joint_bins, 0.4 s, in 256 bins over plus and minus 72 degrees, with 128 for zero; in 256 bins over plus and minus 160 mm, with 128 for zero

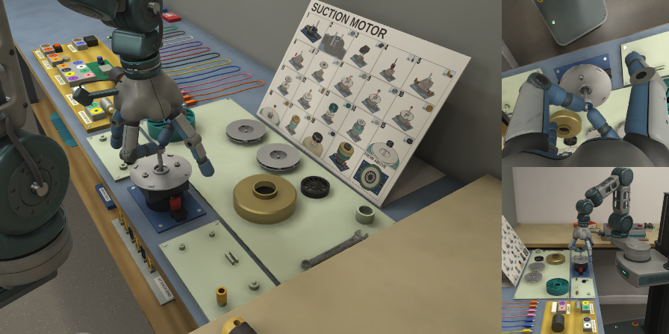R joints 72 -93 -5 132 2 49 1, 375 -69 908, 6 0 -100, 95 31 6, 12, tips 0 -14 127, 97 0 155, 0 17 130, -97 0 156. Torso joints 538. Base. Camera 22 -642 1349, 58 57 -58, 71 -71 1

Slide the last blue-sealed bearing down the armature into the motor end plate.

128 128 129 130 128 125 128 0 128 127 129 128 128 128 128 128 128 128 128 128 128 128 128 128
